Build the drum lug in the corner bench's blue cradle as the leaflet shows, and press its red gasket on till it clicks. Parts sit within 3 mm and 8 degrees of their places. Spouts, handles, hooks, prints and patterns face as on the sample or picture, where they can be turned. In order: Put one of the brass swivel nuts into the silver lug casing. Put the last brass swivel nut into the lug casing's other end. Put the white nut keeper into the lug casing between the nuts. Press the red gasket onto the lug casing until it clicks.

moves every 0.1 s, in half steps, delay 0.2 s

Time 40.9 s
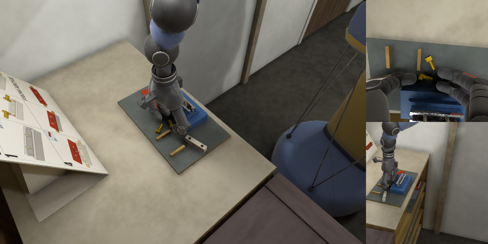C552 R487652363500600500436500577043t500466658i515532660m485532660e520518458

R500504502
R499500504t500504500i500496500m500496500
R497500507t500503500i500498500m500499500
R497498507t500504499i500498499m500498499
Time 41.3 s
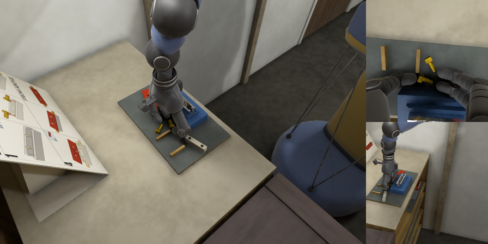C552 R486654363500600500436500577042t500466658i515532660m485532660e520520458

R499498504t500503499i500499499
R500498502m500499500
Rt500502500i500499500
Ri500499500
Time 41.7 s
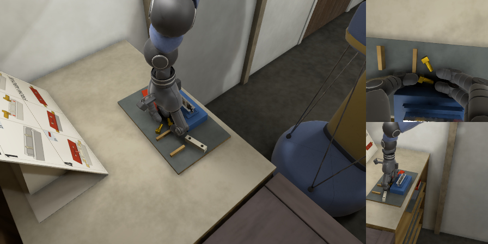C552 R485654365500600500436500577036t500470658i515528659m485528659e519520459

Rt500502500i500498500m500499500
hold
Rm500498500
Rt500501500i500499500
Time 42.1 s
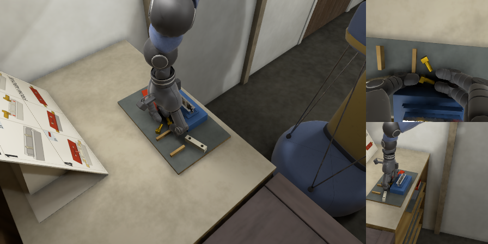C552 R485655365500600500436500577032t500472658i515527659m485528659e519520459

Rt500501500
Ri500499500m500499500
Rt500502500m500498500
Ri500499500
hold
Ri500499501m500498500
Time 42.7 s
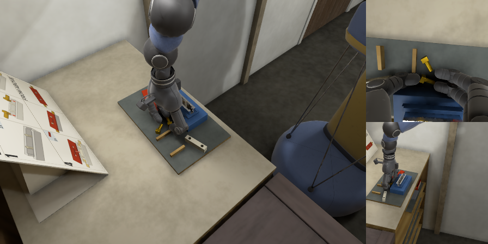C552 R485655365500600500436500577029t500474658i515525659m485526659e519520459

hold
Ri500499500
R502496500t500502500i500499500m500497500
R502494500
R502488500t500502499i500499500
R504478497t500503499i500499500m500497499
R489472504500494500500
R460474515500484500500i500499500
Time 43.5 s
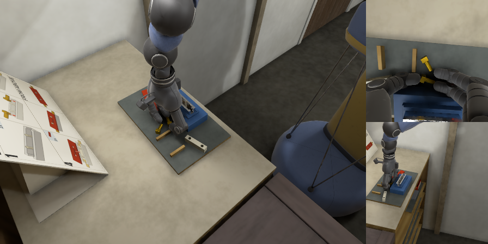C552 R485654365500600500436500577027t500475658i515524659m485525660e520519459

R433486526500476500500m500496499
R416498531500470500500i500499500
R414508533502468500500
R420510530502470500500
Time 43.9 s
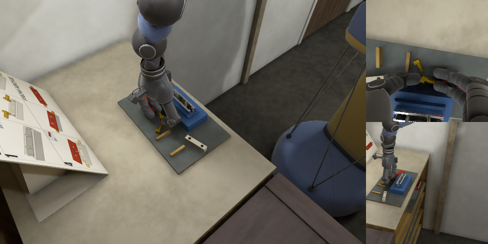C552 R477650368500600499428500570026t500475658i515523659m485525660e520517460

R439508521500476502500
R462508515500484502500
R483508509500492502500
R494506503t500502499
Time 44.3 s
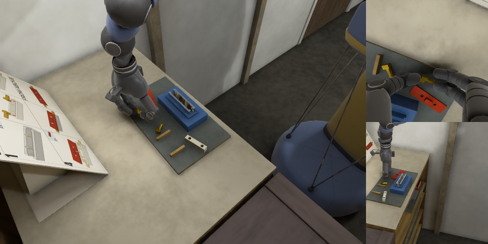C552 R462652373501600500416501555026t500475659i515522659m485525660e520519456

R502504500m500497499
hold
hold
R502498498
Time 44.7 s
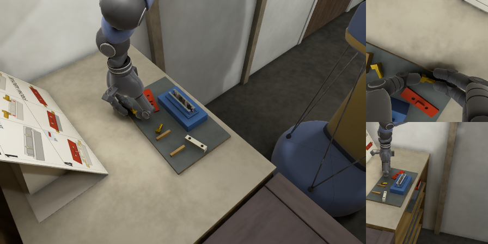C552 R458654375501600500413501550026t500475659i515522659m485525660e520520456

hold
Rt500501500m500498500
Rt500501500m500500501
Rt500498500i500502500m500502500
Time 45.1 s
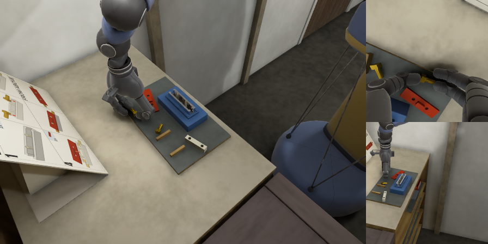C552 R458654375500600500413500550026t500475658i515522659m485525660e520520455

Rt500497500i500503500m500503500
Rt500495500i500505500m500504500
Ri500504500m500504500
Ri500503500m500504500
Rm500504500
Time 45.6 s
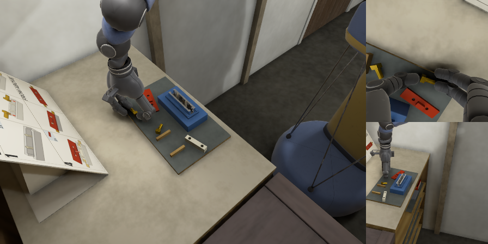C552 R458654375500600500413500550031t500472659i515525659m485527660e520520455

hold
hold
R504492499m500502501
R504482499
R511468496t500506500i500496501m500492500
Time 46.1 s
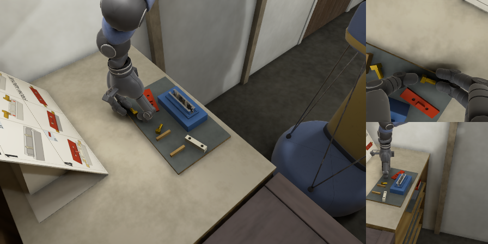C552 R458654375500600500413500550037t500470659i515528659m485531660e520520455

R526458487498500498500t500508500m500488500
R551462477497500496500t500504500i500496501m500487500
R573480467497498492500t500502500i500495500m500495500
R583498463497498492500i500495500m500496500
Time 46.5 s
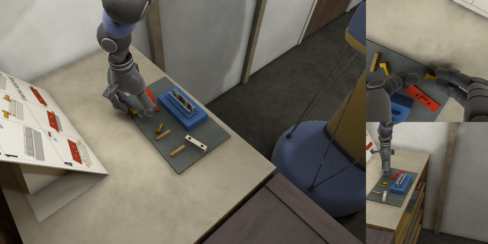C552 R460649374501600499413501550028t500475659i515525660m485526660e521517457

R577506464497498492500t500502500i500496500e499502496
R560508473497498492500t500503500e497506496
R539506481t500501499i500498499m500498499
R521504490t500504498i500495498m500496498
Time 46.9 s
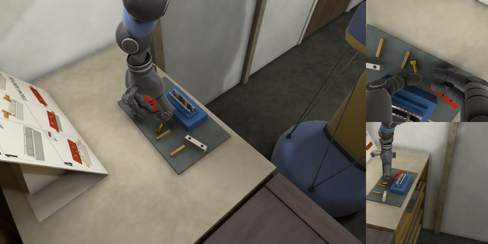C552 R476648367505600497413506549020t500477659i515520660m485519661e521515458

Rt500501499i500498499m500499499
R504498499t500501501i500501501m500501501
Ri500502501m500502501
hold
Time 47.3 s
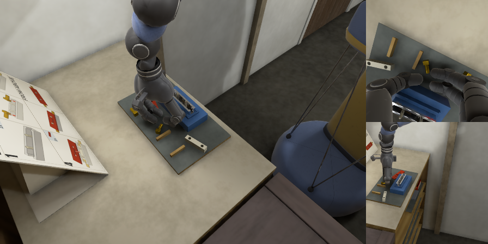C552 R481649364507600496413508548014t500480657i515516659m485516659e521515458

R502500500
R502506502498498500500
R504512501
R504516501500498500500
R502518500
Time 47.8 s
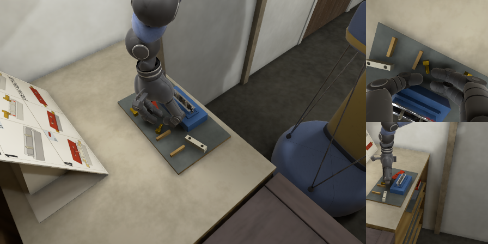C552 R481650364507600496413509548016t500480659i515518660m485518660e521516458

R502514498
R502508500
hold
hold
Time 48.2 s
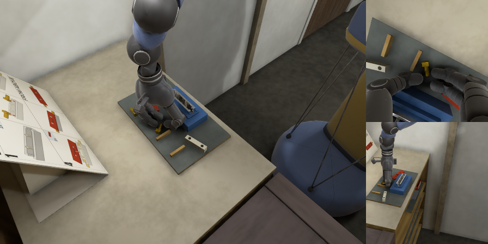C552 R481654365508600496412509547016t500480659i515518660m485518660e520518458

Rt500505500i500496501m500497501
Rt500506500m500496501
Ri500495500m500495500
Rt500504500i500495500m500495500
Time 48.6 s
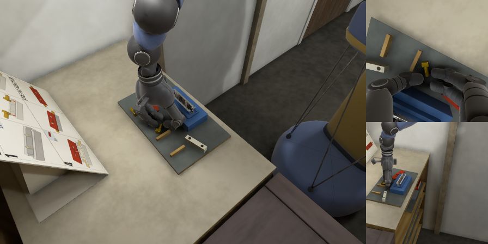C552 R481654365507600496412508547012t500482659i515517660m485517660e520518458

Rt500503500i500495500m500495500
Rt500504500i500495500m500495500
Rt500504500i500498500m500495500
Rt500500499m500501500
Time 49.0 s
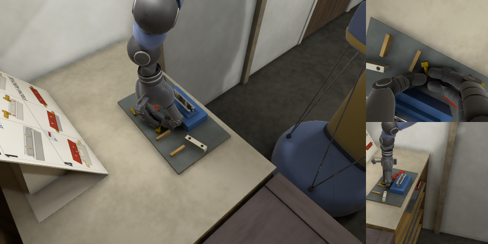C552 R481654365507600496412508547002t500487659i515512660m485511660e520518458

Rt500500498i500498499m500500499
Rt500501498i500497498
Rt500502499i500497499m500498499
hold
